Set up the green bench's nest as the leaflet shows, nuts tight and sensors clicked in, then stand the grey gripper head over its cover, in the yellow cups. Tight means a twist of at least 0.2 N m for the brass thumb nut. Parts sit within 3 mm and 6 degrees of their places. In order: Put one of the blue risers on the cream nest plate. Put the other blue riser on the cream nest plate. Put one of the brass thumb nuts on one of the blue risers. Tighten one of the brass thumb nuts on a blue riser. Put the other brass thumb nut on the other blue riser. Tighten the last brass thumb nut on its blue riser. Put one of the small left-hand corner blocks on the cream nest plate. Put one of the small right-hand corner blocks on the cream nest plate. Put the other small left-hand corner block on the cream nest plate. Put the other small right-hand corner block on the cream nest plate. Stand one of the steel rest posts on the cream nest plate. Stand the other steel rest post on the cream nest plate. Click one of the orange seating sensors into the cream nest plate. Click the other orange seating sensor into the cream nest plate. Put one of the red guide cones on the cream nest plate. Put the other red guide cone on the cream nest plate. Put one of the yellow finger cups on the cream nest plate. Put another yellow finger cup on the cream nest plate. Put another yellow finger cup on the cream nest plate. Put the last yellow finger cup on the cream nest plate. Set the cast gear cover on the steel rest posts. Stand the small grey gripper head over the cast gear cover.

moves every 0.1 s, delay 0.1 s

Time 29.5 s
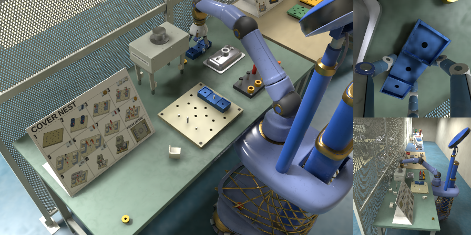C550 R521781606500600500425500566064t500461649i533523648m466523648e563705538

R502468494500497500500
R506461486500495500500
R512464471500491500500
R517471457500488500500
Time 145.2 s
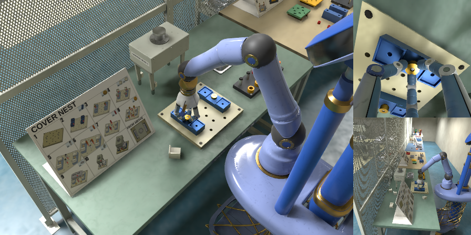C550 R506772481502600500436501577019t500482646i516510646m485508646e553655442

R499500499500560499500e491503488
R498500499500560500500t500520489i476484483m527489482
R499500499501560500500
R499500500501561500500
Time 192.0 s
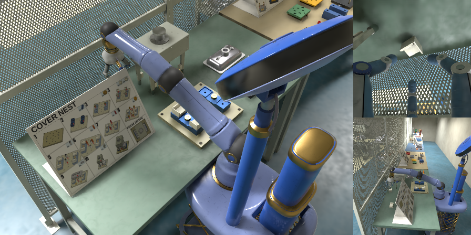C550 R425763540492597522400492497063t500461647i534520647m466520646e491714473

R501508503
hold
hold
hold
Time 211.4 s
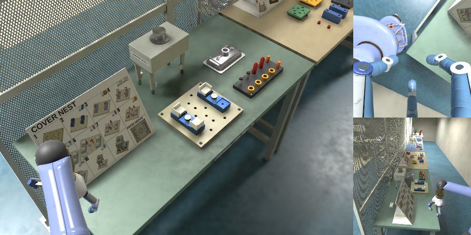C550 R426723358500600500559500581059t500463647i533519646m467519646e456670282

B507525476
B510532468
B512538462
B514544456
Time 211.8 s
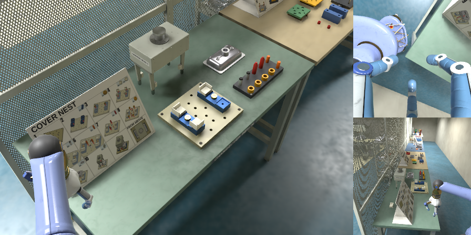C550 R421723362500600500565500576059t500463647i533519646m467519646e447670284

B516550451
B518555446
B519558443
B521561439
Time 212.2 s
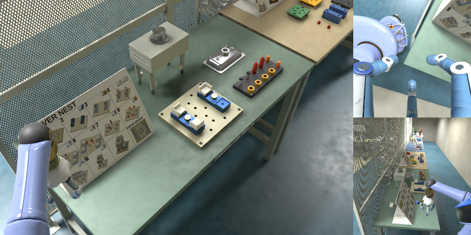C550 R412723372500600500575500566059t500463647i533519646m467519646e428670290

B522563437
B522564436
B521565436
B522565435
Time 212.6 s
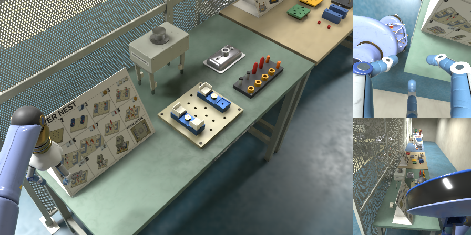C550 R405723383500600500585500553059t500463647i533519646m467519646e405670302

B521562439
B520560440
B519558442
B517553447
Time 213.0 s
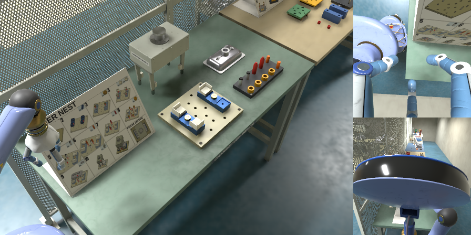C550 R400723397500600500593500536059t500463647i533519646m467519646e384670318

B516550451
B514544457
B512538463
B509531470
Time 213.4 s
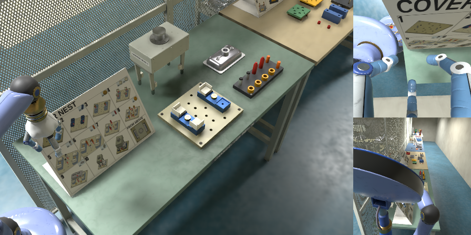C550 R396724411500600500598500522059t500463647i533519646m467519646e370670333

B507524477
B505516484
B503509491
hold
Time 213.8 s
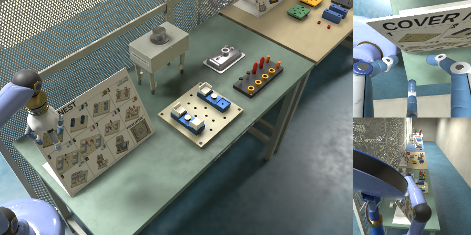C550 R396724416500600500599500515059t500463647i533519646m467519646e364670341

hold
hold
hold
hold
R500498500
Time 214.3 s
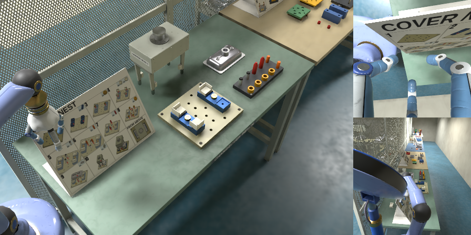C550 R396723416500600500599500515059t500463647i533519646m467519646e364670342

R500493500e500494500
R500487500e500486500
R500480500e500480500
R500475500e500479500
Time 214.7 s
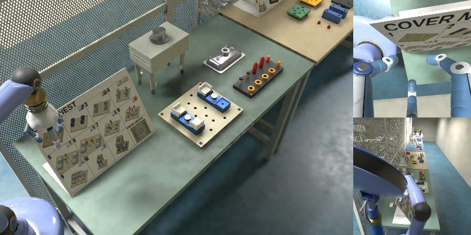C550 R396721416500600500599500515059t500463647i533519646m467519646e364667342

R500473500e500479501
R500476500e500479501
R500479500e500479500
R500480500e500479500
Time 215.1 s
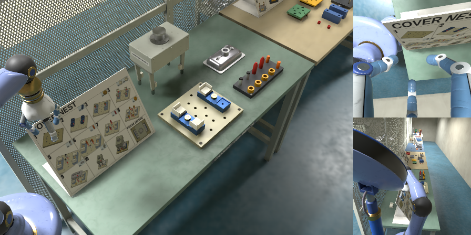C550 R396711416500600500599500515059t500463647i533519646m467519646e364659342

R500480500e500478500
R500479500e500478500
R500478500e500478500
R501478500e500479500
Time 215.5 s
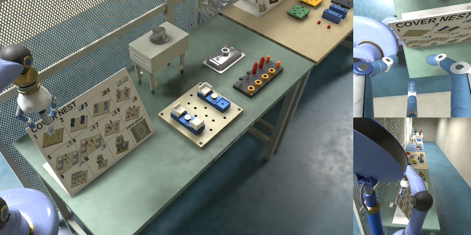C550 R396701416500600500599500515059t500463647i533519646m467519646e364650342

R500480500e500479500
R500479500e500479500
R500480500e500479500
R500483500e500479499
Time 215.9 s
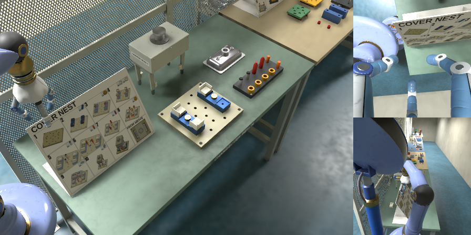C550 R396694416500600500599500515059t500463647i533519646m467519646e364641342

R500490500e500484499
hold
hold
hold
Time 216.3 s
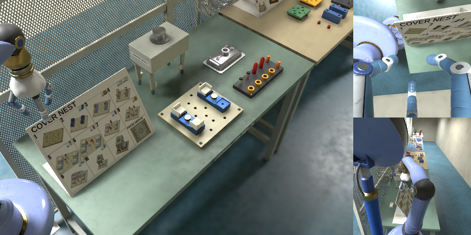C550 R396688416500600500599500515059t500463647i533519646m467519646e364634342

hold
hold
R495502512499491499500t500505500i496498500m504498500
R490505524497482499500i491495500m509495500
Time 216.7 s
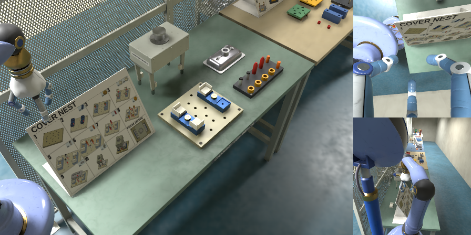C550 R396688416500600500599500515059t500463647i533519646m467519646e364635342

R487508535496476498500t500505500i491495500
R486511540495473498500t500505500i496498500m504498500
R484516545495471499500t500505500i497498500m503498500
R484521551496473500500t500503499i497498499m503498499
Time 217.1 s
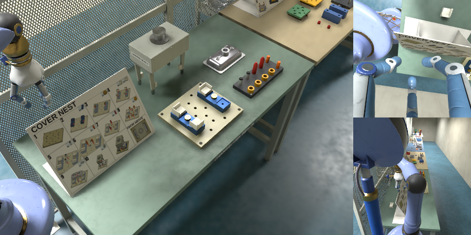C550 R390692431504600494587500550042t500470647i525515646m475514646e363633355

R486525553497481500500t500507497i490494496m510494496
R489528551499490500500t500502500i498499500m502499500
R492532549t500507499i493496498m507496498
R493534547501499500500t500498502i505502503m495503503
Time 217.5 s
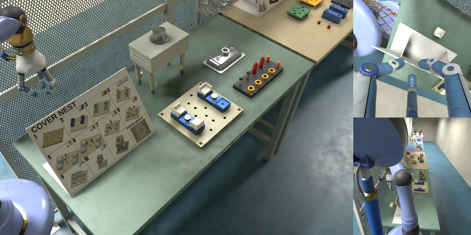C550 R385703453506599490572503569030t500475645i519511645m481511645e361636377

R495538545t500497501m496503502
R497542543i505503502m495503502
R502545538
R507547533502500499500
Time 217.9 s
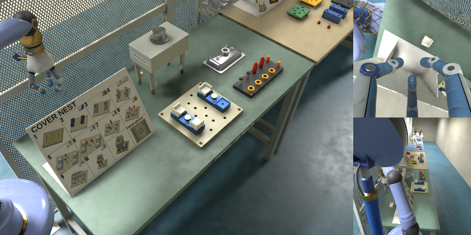C550 R383720471506599489572503570037t500473647i523513647m477513647e359644397

R513550526500498498500
R517552520498496497500
R519552514495494495500e500529533
R519552511494493494500e499532532
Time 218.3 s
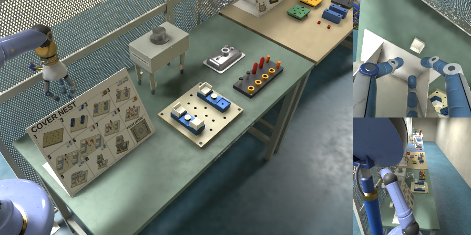C550 R388741481510599487569503573037t500473647i523513647m477513647e361654412

R516545508495494495500
R514538505497497498500
R512529502504503508500
R510522500510507516500
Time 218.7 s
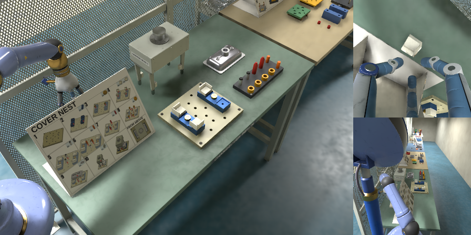C550 R394759484515597480564506577037t500473647i523513647m477513647e361667424

R508510499509506514500
R503502499505503506500
hold
hold
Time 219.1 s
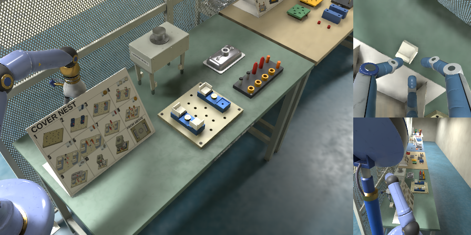C550 R396764484499599489568509573037t500473647i523514647m477513647e370666423

R501516500
R502532500
R501536500
R501527500
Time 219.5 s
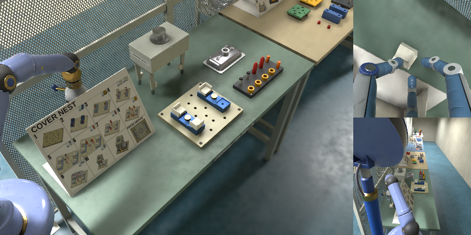C550 R397772484499599489568509573037t500473647i523514647m477513647e370669424

R500515500
R500505500
hold
hold
